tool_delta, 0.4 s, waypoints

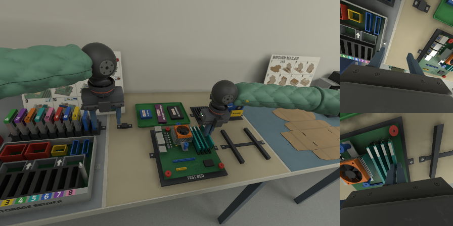R 235 498 494, 0 100 0, 97 -1 24, 5. L -154 398 400, 0 100 0, 94 0 34, 60. Base. Camera 1380, 9 64 77, 99 -14 0

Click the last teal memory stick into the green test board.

R500500505500500500495 L500500500 B500500500
